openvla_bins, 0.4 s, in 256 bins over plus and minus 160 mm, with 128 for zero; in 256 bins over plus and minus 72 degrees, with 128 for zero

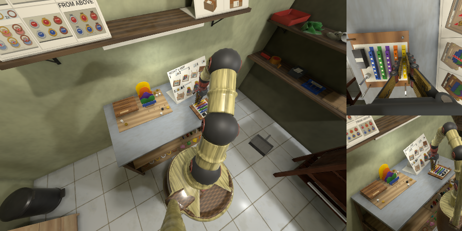R 228 -125 1058, 0 53 85, -49 -74 46, 9. Base. Camera 869, 0 -54 -84

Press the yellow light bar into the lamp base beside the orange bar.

128 118 116 128 128 128 0 128 128 128
